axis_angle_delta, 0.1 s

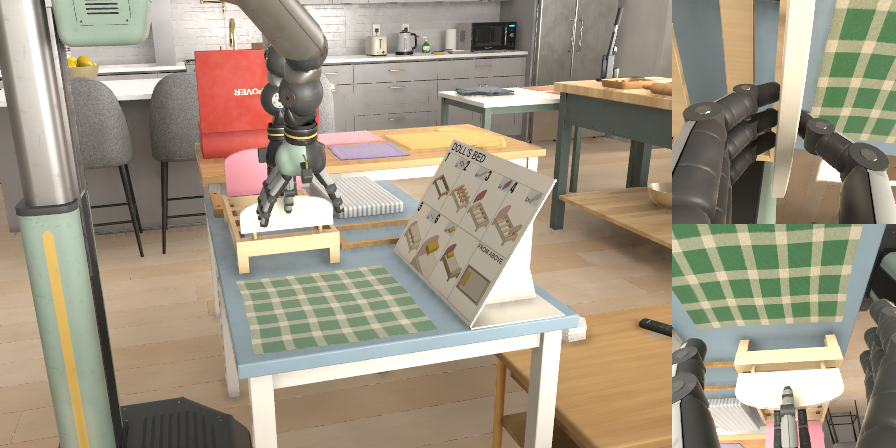R 376 -296 196, 0 26 -97, -100 -1 -1, 126, tips 0 -75 145, 23 74 147, 0 74 147, -23 74 147. L 380 -93 150, 2 0 -100, 3 -100 0, 8, tips 0 15 144, 23 -10 146, 0 -11 146, -23 -11 146. Base. Camera 183 -1434 534, 21 93 -31, 97 -23 -3

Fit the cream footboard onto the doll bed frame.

right position: 0.0 0.0 0.0; index: 0.0 0.0 0.0; middle: 0.0 0.0 0.0; ring: 0.0 0.0 0.0
left position: -0.1 0.0 -1.1; gripper: 0.0; thumb: 0.0 -2.3 -1.2; index: 0.0 1.6 -0.7; middle: 0.0 1.6 -0.7; ring: 0.0 1.2 -0.6
base: 0.0 0.0 0.0
